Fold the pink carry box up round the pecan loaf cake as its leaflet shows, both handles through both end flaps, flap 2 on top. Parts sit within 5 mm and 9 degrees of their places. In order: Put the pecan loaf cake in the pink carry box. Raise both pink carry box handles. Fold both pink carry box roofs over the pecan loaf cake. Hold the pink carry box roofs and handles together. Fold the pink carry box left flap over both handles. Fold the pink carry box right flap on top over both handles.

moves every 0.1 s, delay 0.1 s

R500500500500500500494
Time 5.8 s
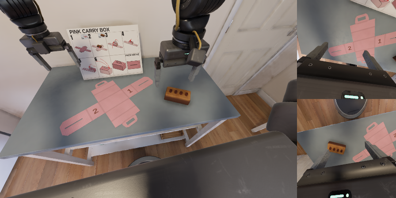C553 R520562315500600500402500480110e582492322 L406571348500600500598500520110e386499290

R503503504500506500500e504498497 L500504495500503500500
R508508511500516500500e510496493 L501510487500508500500e490497490
R513514520500527500500e516493489 L502518477500514500500e484494483
R518519527500537500500e517490486 L504524469500519500500e481494479
R521523530500542500500e517496490 L504529464500522500500e477501481
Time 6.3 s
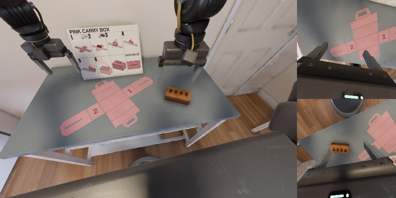C553 R524567321500600500401500511104e587490319 L407577341500600500600500504110e381498285

R521525531500544500500e514502496 L504531464500523500500e477508484
R520527531501544500500e512509502 L504533466500523499500e477512488
R520528530501544500500e511514507 L504534468499523499500e478517491
R519531529501545500500e511520511 L503535469499523500500e479520495
R518532527500545500500 L503536470500523500500e482521497
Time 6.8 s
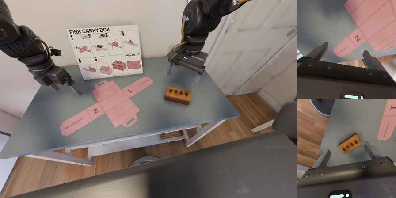C553 R534580336500600500433500574104e593494320 L408593325500600500594500467110e370504280

R517534524500544500500 L503537473500523500500
R515536522500543500500 L502539475500523500500
R513539519501544500500 L502542479500523500500
R510541515501544500500 L502543483500522500500
R507538510501539500500 L501539489499520500500
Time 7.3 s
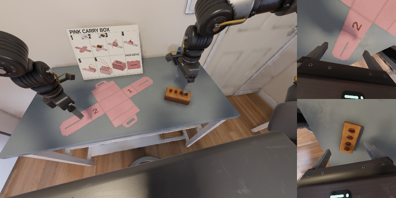C553 R541598345500600500500500600104e596508327 L409612314500600500575501434110e365515282

R504531505500531500500e499520510 L500532493499516500500
R501519502500519500500e497511506 L500520497500510499500
R500508500500509500500
L500502499
hold
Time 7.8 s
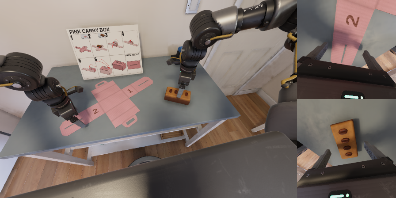C553 R542606347500600500530500595104e596513330 L409621312500600500564500423110e364521284

hold
hold
R500502500 L500501500500500500497
R499511498 L501506501500501501500
R499522497 L502512501
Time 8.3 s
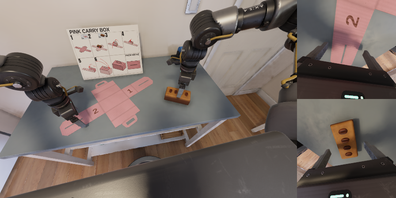C553 R542608347500600500530500595104e596514331 L410621312500600500564500423107e364522285

R499533498 L502514502500500500497
R500537500500500500497 L501511501500500500500
R499532499 L500507500
R500522499 L500505499
R500511499501500500497
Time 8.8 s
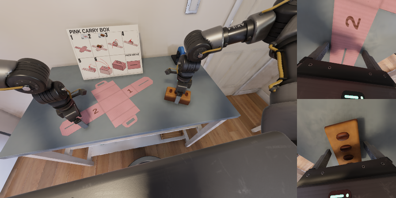C553 R542622346500600500530500595101e594524335 L410626312500600500563500423104e365525287

L500501500
R500500500500500500497
L500501500500500500497
R500500500500500500497
hold
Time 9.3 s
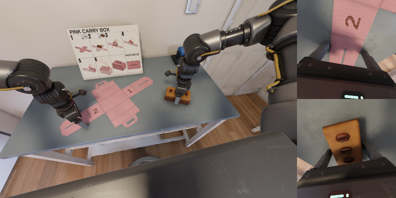C553 R542623346500600500530500595093e594525335 L410626313500600500563500423101e365525287

R500500500500500500497 L500501500500499500497
hold
R500499500500500500497 L499501500500500500497
hold
R499500500500500500497 L499501500500500500497
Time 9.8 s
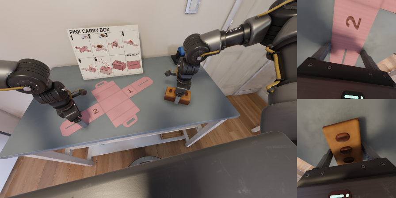C553 R542623346500600500530500595087e594525335 L410626313500600500563500423094e365525287

hold
R500500500500500500497 L500501500500500500497
R500500500
R500500500500500500497
hold
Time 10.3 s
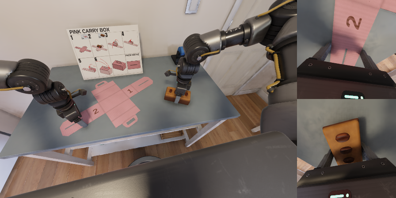C553 R542623346500600500530500595078e594525335 L410626313500600500563500423091e365525287

R500500500500500500497
hold
R500500500500500500497
hold
hold
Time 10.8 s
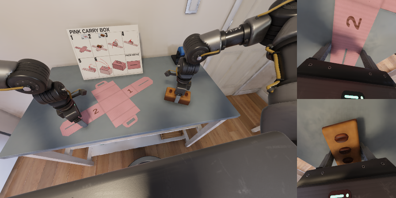C553 R542623346500600500530500595073e594525335 L410626313500600500563500423091e365525287

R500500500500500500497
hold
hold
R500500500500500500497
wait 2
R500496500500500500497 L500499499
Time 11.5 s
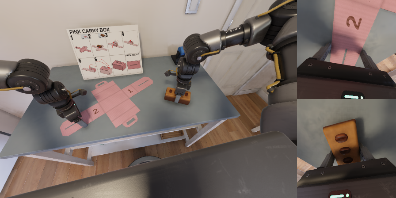C553 R542623346500600500530500595069e594525335 L410626313500600500563500423091e365525287

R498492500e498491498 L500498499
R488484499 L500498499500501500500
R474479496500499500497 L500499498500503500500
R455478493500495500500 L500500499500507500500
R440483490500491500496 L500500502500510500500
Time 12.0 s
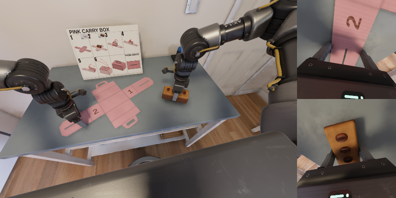C553 R533616345500600500528500596070e587519336 L410626312500600500560500420091e364525286

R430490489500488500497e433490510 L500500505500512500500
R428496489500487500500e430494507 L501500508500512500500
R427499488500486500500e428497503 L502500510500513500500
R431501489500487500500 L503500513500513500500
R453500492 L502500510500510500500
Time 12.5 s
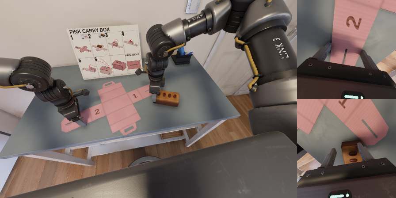C553 R500614340501600500507500600067e555517339 L411626316500600500543500410092e367525288

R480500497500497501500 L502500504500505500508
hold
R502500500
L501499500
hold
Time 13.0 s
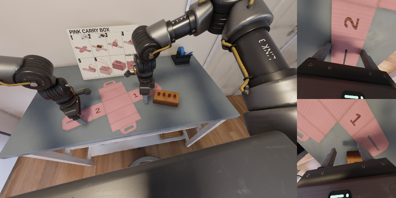C553 R494614340500600500505500600067e550517339 L411626317500600500540500408092e367525289

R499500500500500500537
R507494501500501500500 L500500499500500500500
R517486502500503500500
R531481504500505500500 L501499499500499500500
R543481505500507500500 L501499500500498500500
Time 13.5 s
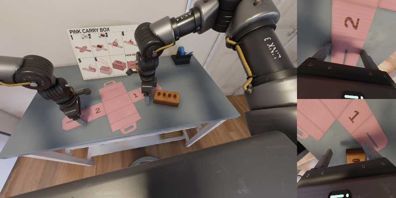C553 R500610340500600500508500600104e556514338 L411626317500600500541500409092e367525289

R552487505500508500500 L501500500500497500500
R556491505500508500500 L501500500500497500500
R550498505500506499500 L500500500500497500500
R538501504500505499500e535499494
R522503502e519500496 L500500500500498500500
